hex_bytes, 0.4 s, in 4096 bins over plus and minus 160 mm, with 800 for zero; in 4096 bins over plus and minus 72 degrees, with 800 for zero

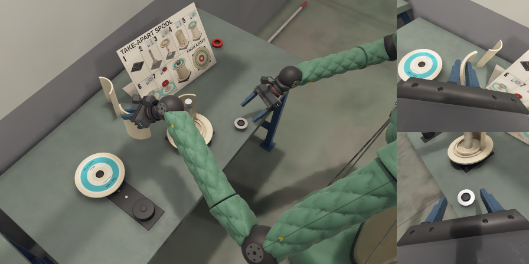R 201 1173 847, -72 60 -36, -44 0 90, 78. L -260 1029 733, -80 53 27, 32 0 95, 13. Camera 1258, 0 84 54, 100 1 0

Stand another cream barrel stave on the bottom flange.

8017FF8018008008004AF5AA83342279C804843FFF
